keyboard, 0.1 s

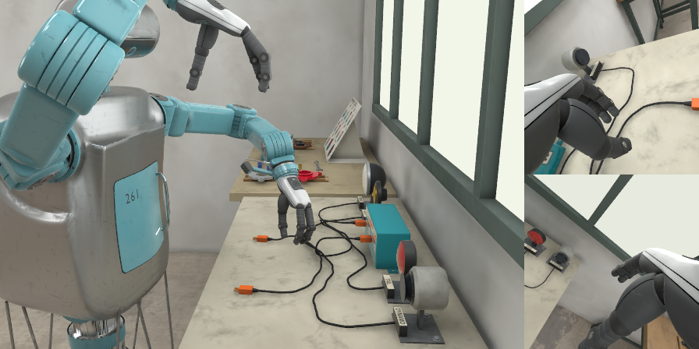R -55 55 825, 0 100 0, 97 0 -23, 96, tips 15 -12 123, 21 106 124, 4 106 125. L 61 429 1135, -11 99 -8, -61 0 79, 35, tips 15 -22 125, 21 -72 125, 4 -72 125. Base. Camera 533, 0 24 97, 100 2 0

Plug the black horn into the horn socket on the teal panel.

L> a15 f4 s18 e8
